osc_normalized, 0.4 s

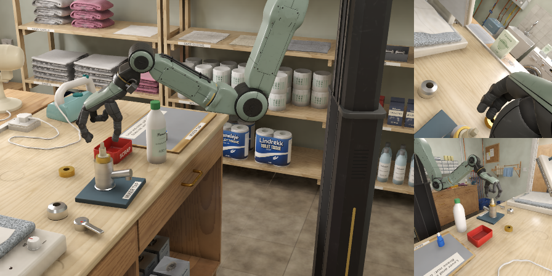R 624 88 183, -1 0 -100, 100 -5 -1, 57, tips 20 18 149, 31 94 150, 8 94 150, -14 48 79. Camera 305 1645 850, 1 -92 -40, -100 -1 1

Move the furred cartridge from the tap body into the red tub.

[-0.006, -0.001, -0.197, 0.001, -0.008, 0.000, 0.26, 0.001, 0.029, 0.000, 0.001, -0.029, 0.000, 0.000, -0.037, 0.000, 0.000, 0.000, 0.000]
